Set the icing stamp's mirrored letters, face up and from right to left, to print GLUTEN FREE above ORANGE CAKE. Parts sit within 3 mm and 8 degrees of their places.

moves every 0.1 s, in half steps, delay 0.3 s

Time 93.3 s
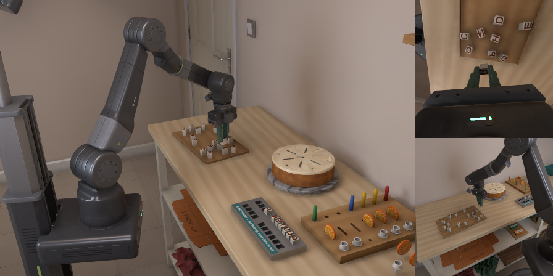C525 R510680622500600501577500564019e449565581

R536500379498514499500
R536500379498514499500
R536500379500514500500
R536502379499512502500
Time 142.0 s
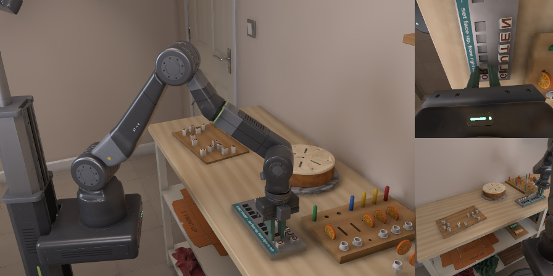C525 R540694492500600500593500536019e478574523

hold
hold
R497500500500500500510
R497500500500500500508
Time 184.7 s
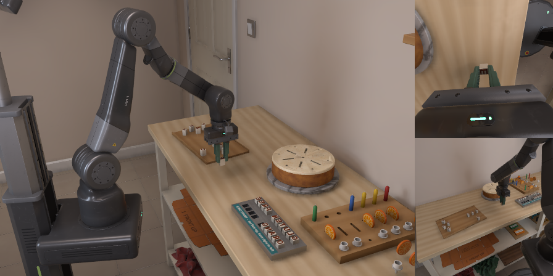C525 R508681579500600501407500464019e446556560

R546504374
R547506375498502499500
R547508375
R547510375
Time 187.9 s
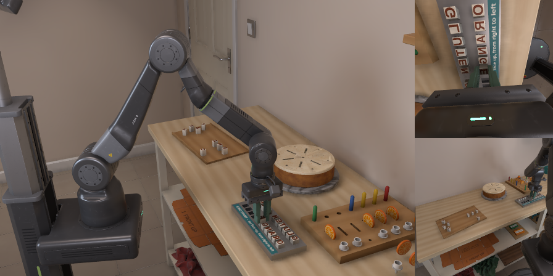C525 R533694513500600500406500465019e472568533

hold
hold
R497500500500500500510
R497500500500500500508
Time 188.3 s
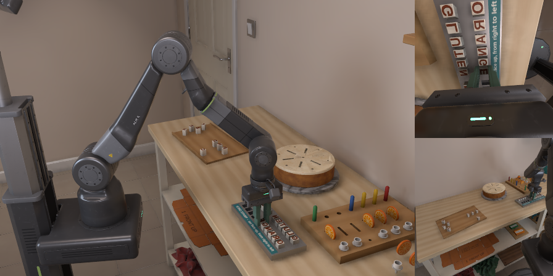C525 R533696513500600500406500465019e473569533

hold
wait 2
R500486500
R499466502
R492458519
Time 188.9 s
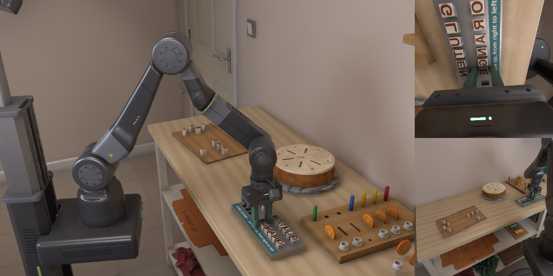C525 R532696513500600500406500465027e474569533

R480464546500498500500
R468472578
R461478603500496500500
R456482615500492500500
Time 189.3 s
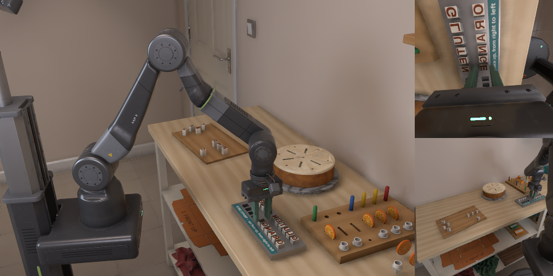C525 R532690516500600500407500464027e468565536

R456486617500492500500
R456490617502494501500
R453492618502494501500
R453494618502492501500
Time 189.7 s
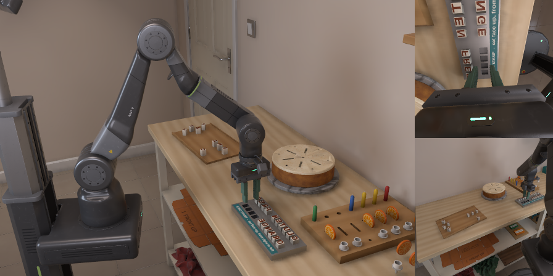C525 R524686537500600500408500460027e459560547

R453496618500492500500
R453498618500492500500
R455498619503492500500
R456500617503494500500
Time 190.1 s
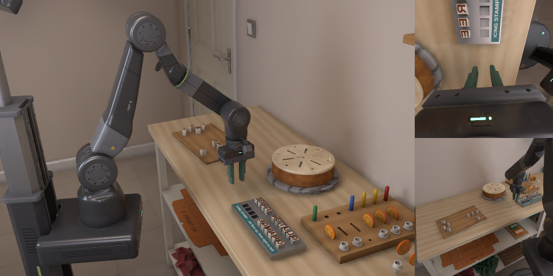C525 R515684563500600500410500456027e451558557

R456500617502494501500
R455502619502492501500
R455504619503492500500
R455506616501494498500
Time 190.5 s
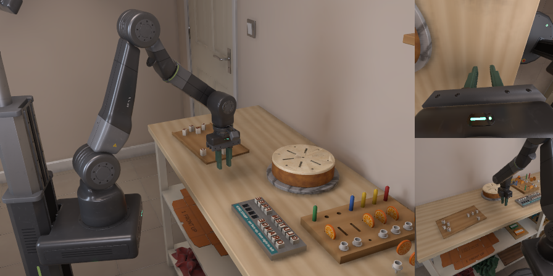C525 R505684588500600499413500451027e446558567

R455506616500494500500
R460508610502494501500
R465512598502494501500
R471514575
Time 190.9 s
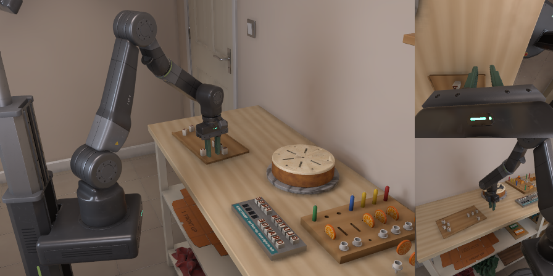C525 R496685613501600499415500447027e442561579

R479514553
R488510529
hold
hold
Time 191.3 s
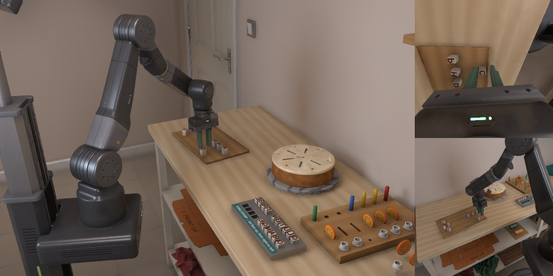C525 R489688633500600499417500444027e440565589

hold
hold
hold
R500500494
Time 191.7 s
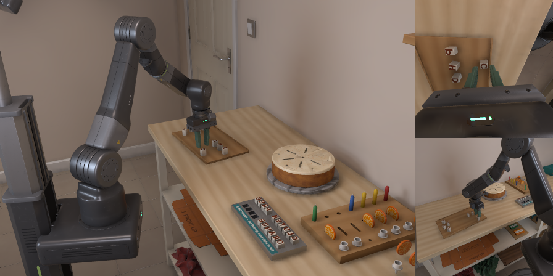C525 R488689635500600500417500444027e440565589

hold
hold
hold
R498512499
R500526500
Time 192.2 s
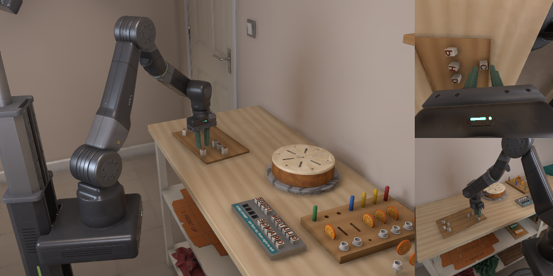C525 R488689635500600500417500444027e440565589

R500528500
R500520500501498498486
R497512497
R498504499500500500500
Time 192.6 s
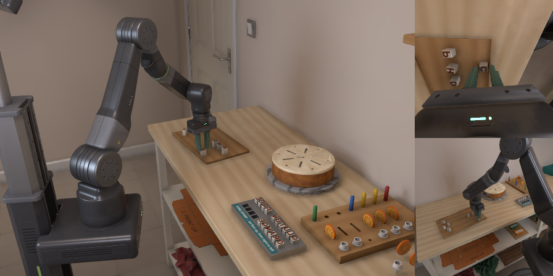C525 R488694635500600500417500444027e442567592

R500500497
hold
hold
hold
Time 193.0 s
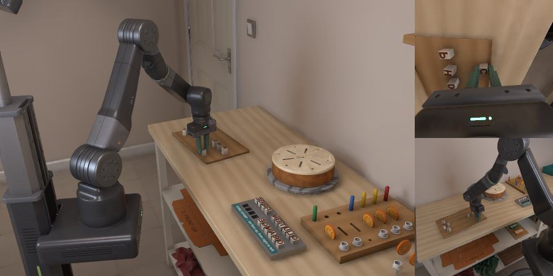C525 R488695635500600500417500444019e442568593

R498500499500500500493
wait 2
R498476499
R500454497
R503448487
R510456469
R520466439500502500500
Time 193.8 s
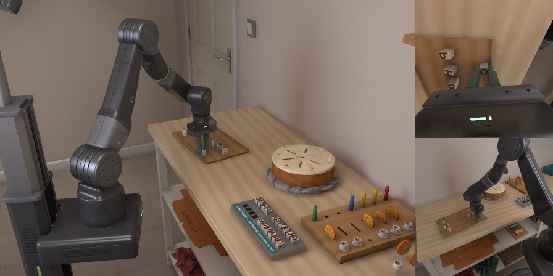C525 R488692635500600500417500444019e441566590

R532472409500506500500
R540480390500506500500
R542486384500506500500
R542490381500508500500
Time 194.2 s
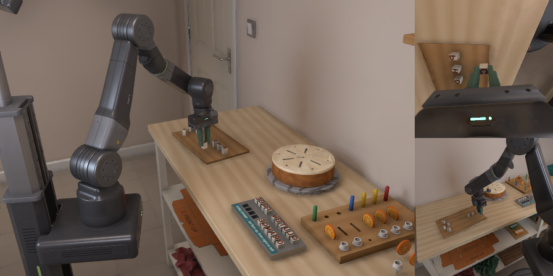C525 R491684626500600500417500445019e440561580

R543492380498508499500
R543494380498508499500
R543496380498508499500
R543498380498508499500
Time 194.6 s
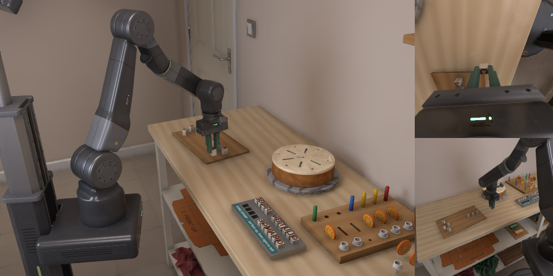C525 R500681601500600501414500449019e443557568

R543500380498508499500
R542502381498508499500
R543502380498508499500
R545504381500508500500
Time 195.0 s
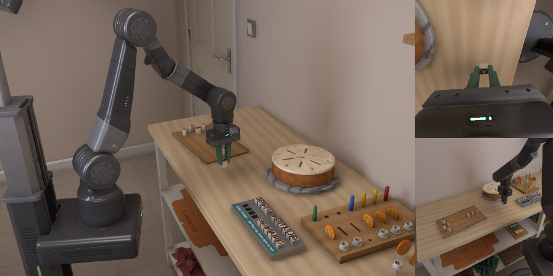C525 R509681576500600501411500454019e447556558

R545508381499508502500
R544512383497508500500
R540514387498506499500
R534516403498504499500
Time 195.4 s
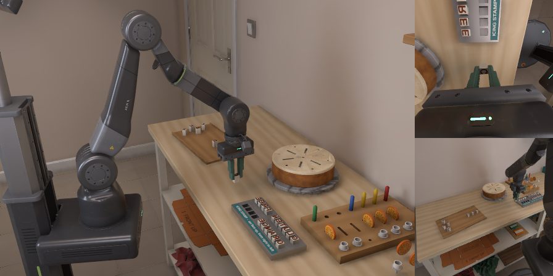C525 R519681551500600501408500460019e454558549

R529518422498504499500
R518520450
R510520472
R502512488
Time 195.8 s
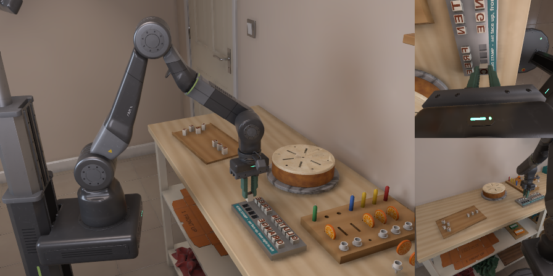C525 R527685528500600501407500464019e463562540

hold
hold
hold
hold
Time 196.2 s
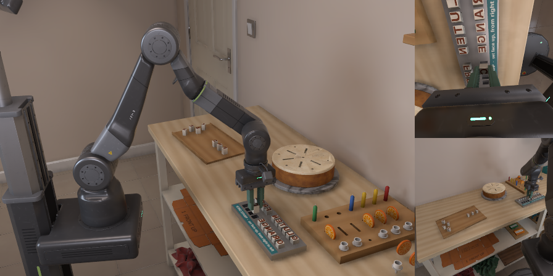C525 R529688523500600500407500464019e466563538

R499500502
R497500503
R499500504
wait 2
R497498500
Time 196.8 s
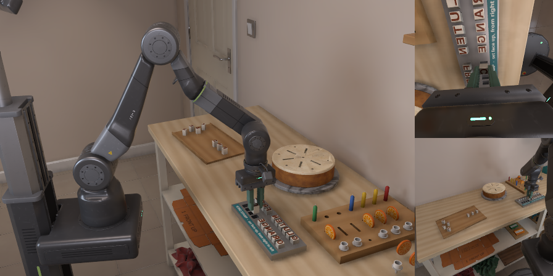C525 R529688523500600500407500464019e466563539

hold
R497500500
R497506500
R497510500
R497510500
R497510500
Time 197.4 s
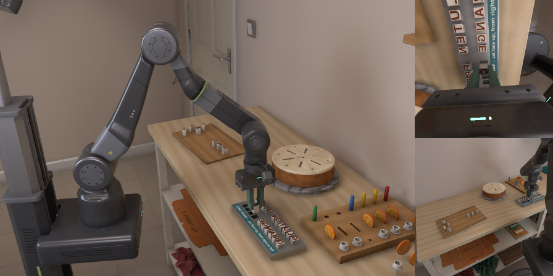C525 R529689523500600500407500464019e466564539

R497510500
R497510500
R497510500
R497510500
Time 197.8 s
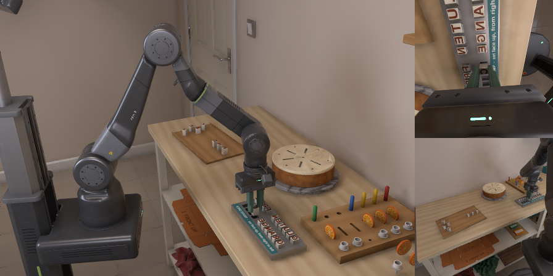C525 R529691523500600500407500464019e468565539

R498510499
R500510500
R499512502
R497510500
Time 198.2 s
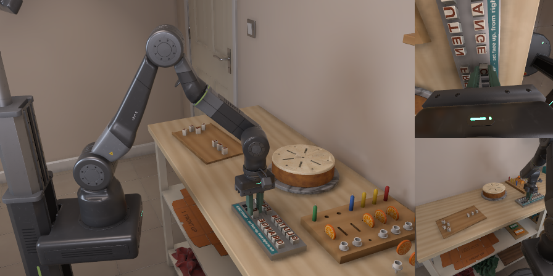C525 R528693523500600500407500464019e469566539

R497506500
hold
hold
R497502500500500500510
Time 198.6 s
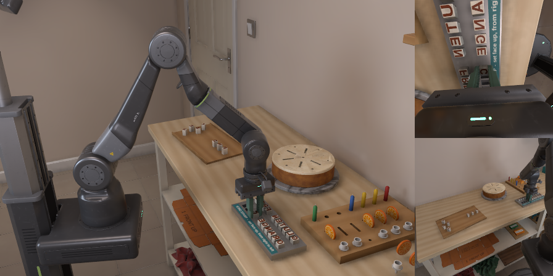C525 R528696523500600500407500464019e470566539

R497502500500500500508
hold
hold
R499494502
R499476502
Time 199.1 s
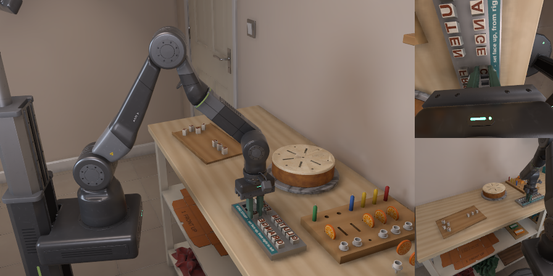C525 R528696523500600500407500464028e471567539

R497460510
R489460538500498500500
R481470570500496500500
R475478602500490500500
